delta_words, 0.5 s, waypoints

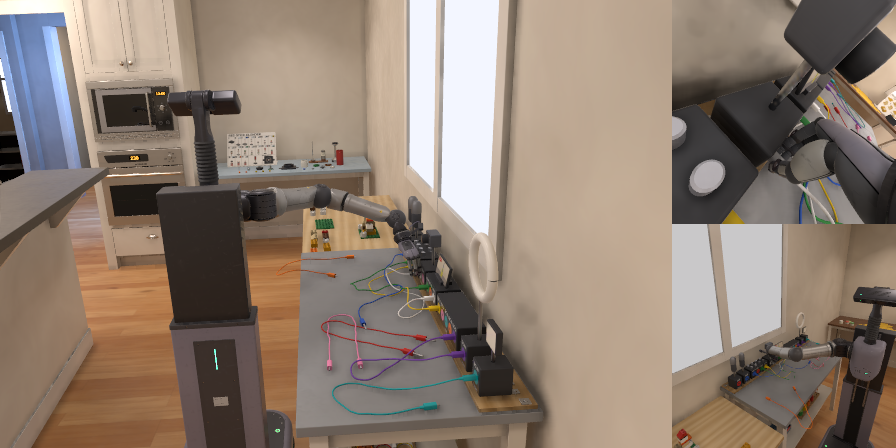R 259 726 1766, 19 98 3, 17 0 -99, 8, tips 10 31 105, 15 51 106, 2 50 105, -11 45 103. Base. Camera 1582, -1 29 96, 100 4 0

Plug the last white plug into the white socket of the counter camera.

R right 5 down 3 away 1 tipaway 0 close 8t507536479i501477489m502489495r501494497 B500500500
